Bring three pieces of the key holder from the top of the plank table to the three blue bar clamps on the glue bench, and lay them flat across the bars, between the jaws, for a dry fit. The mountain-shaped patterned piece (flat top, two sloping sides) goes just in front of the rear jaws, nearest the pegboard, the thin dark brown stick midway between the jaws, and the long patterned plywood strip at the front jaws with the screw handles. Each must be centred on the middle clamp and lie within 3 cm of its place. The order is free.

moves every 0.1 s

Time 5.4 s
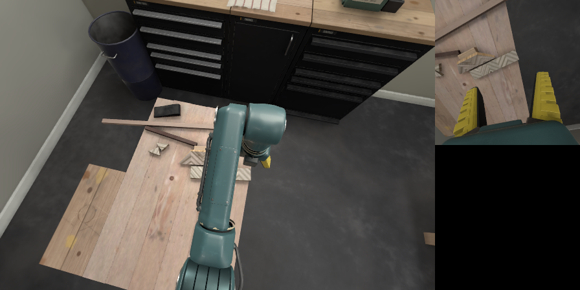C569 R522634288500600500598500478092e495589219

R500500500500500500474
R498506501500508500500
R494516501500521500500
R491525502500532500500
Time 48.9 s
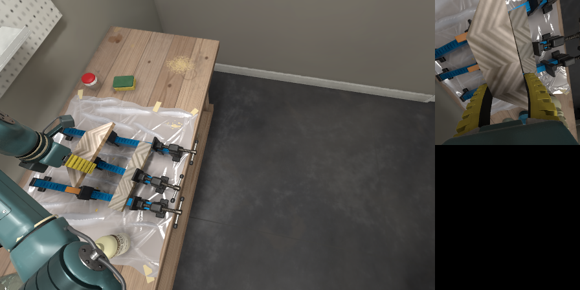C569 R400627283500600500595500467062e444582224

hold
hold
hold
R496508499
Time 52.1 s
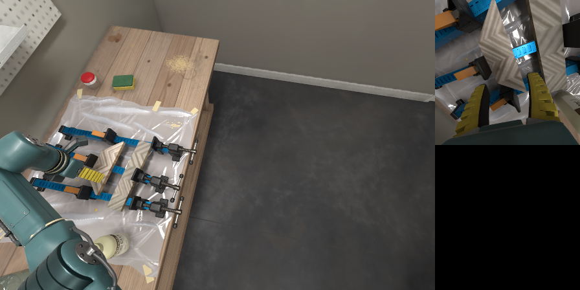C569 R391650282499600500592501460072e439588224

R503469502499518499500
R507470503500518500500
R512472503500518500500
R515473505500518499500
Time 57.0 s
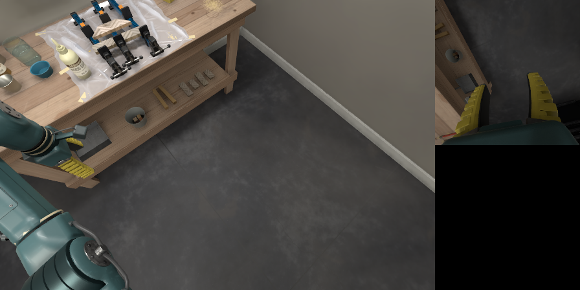C569 R403626285501600500556500417072e444583227

B487484511
B491489508
B494493505
hold
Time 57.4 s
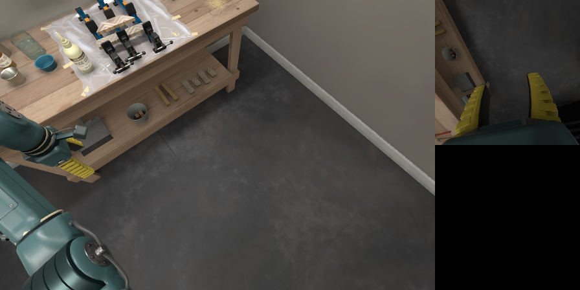C569 R403626286500600500556500417072e445583226

B499498503
B497496507
B494493512
B491489517
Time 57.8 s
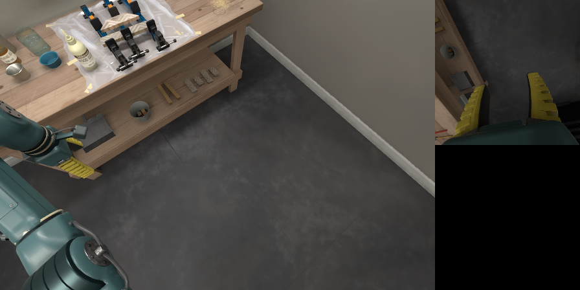C569 R403626286500600500556500417072e445583226

B488486523
B485483528
B482480533
B479478537
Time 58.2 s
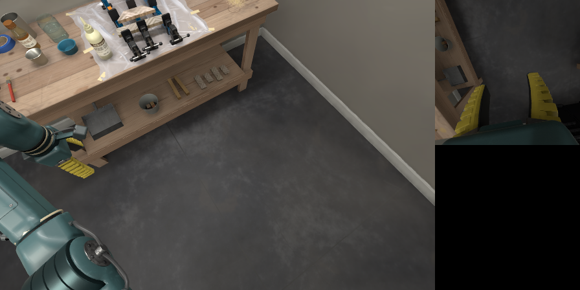C569 R403626286501600500556500417072e445583228

B476475542
B472473546
B467471550
B462470554
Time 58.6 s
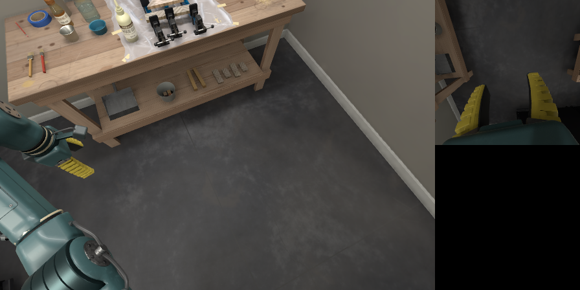C569 R403626286501600500556500417072e445583229

B458468557
B454467560
B449468563
B444469566
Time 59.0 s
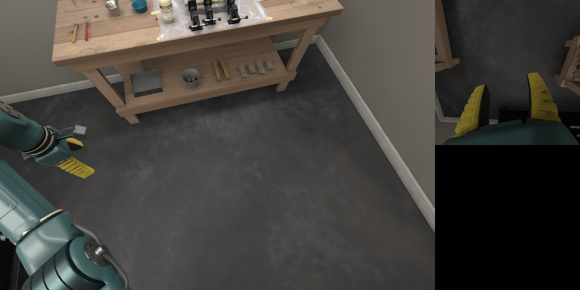C569 R403626286501600500556500417072e445583230

B440469568
B436471570
B433474571
B430477572
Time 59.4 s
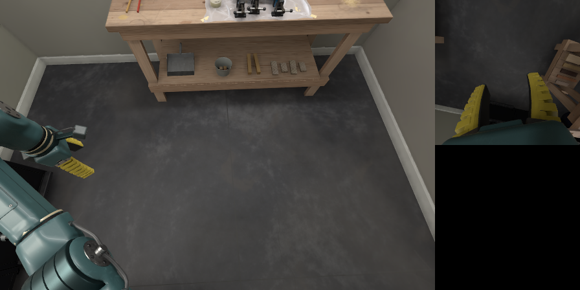C569 R403626286501600500556500417072e446583231

B427480573
R500500500 B426484574
B425488574
B425492573
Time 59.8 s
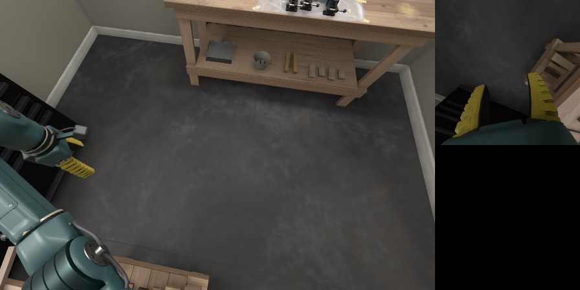C569 R403626286501600500556500417072e447583231

B426497572
B428501571
B431504569
B434507567
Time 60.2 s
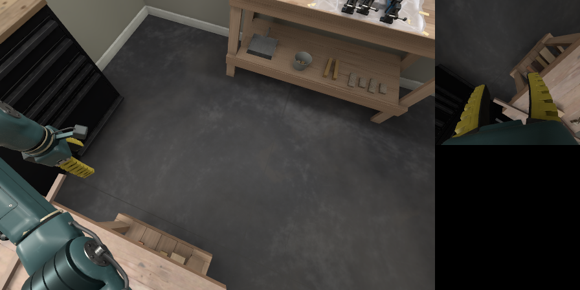C569 R403626286501600500556500417072e447583230

B437511565
B441513563
B446514560
B451516557
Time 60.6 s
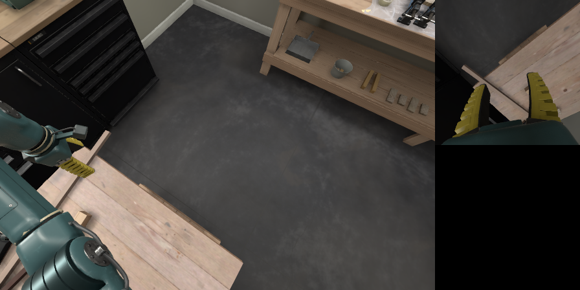C569 R403626286501600500556500417072e447583229

B456517553
B460517549
B465516545
B469515541
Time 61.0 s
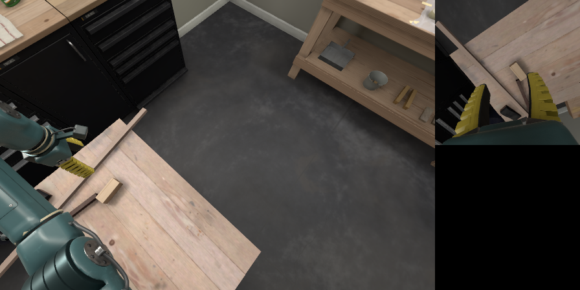C569 R403626286501600500556500417072e447583228

B474514537
B478513532
B482512527
B486510522
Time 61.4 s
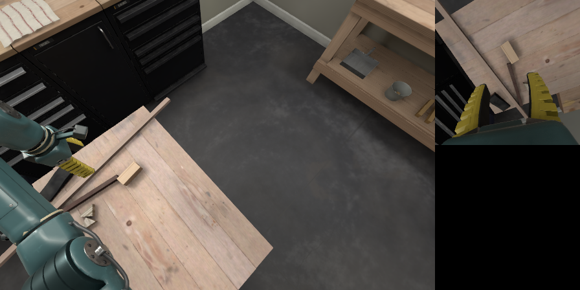C569 R403626286501600500556500417072e446583227

B489507517
B493505512
B496503506
hold
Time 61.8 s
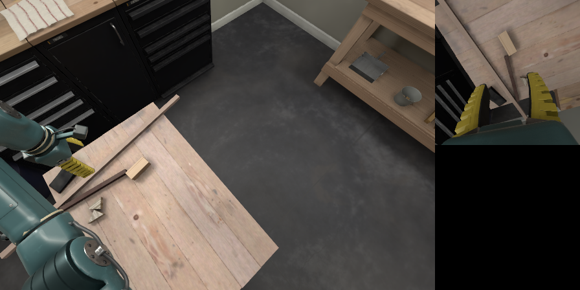C569 R403626286500600500556500417072e445583226

hold
hold
hold
R500509500500500500460
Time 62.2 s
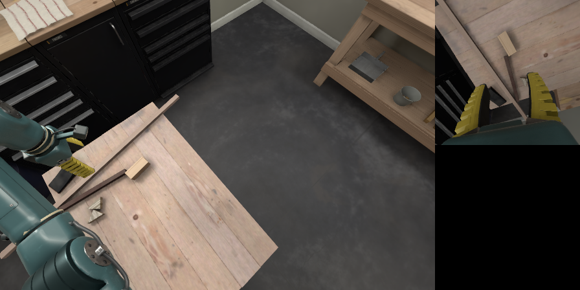C569 R403626286500600500556500417072e445583226

R500520500500500500460e502503498
R501534500500500500460e503508497
R501543501
R502550501
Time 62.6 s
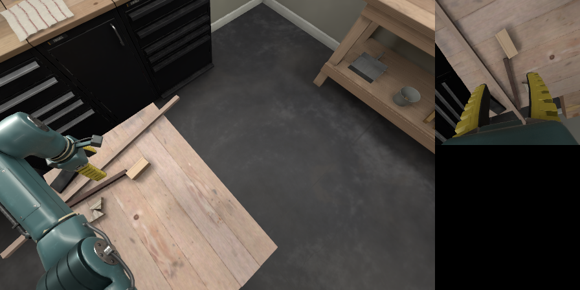C569 R403643286501600500556499417068e446587225

R501549501
R501549501500500501464
R501547500
R500537501
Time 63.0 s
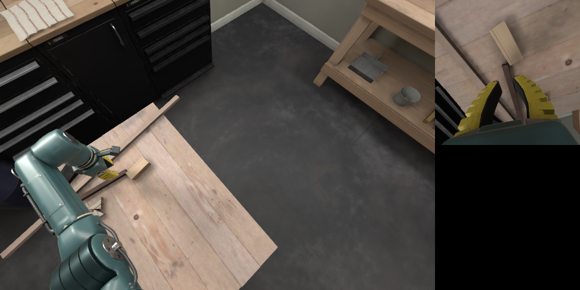C569 R404663286500600499556499417028e446593226

R499526500
R499513501
hold
hold
hold
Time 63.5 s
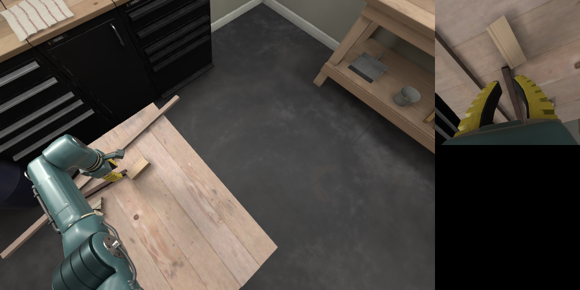C569 R404668286500600500556500417027e445595226

R500510499501500500500
R500519499501501500500
R501523499
R499520501
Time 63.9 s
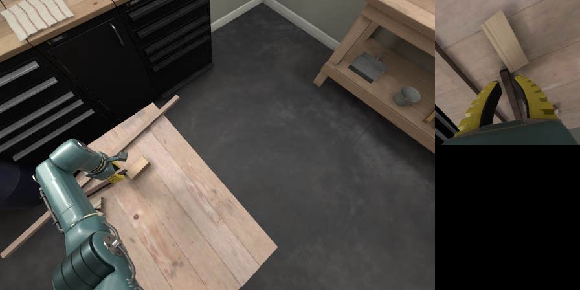C569 R404675286500600500555500417027e444596227

R500518500
R500514500
R500507501
hold
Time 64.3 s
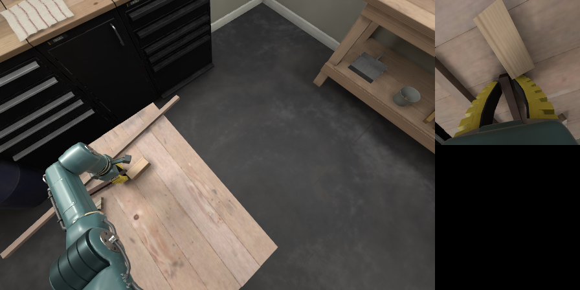C569 R404681286500600500555500417027e443595228

R500500500
hold
R500500500500500500472
hold
hold
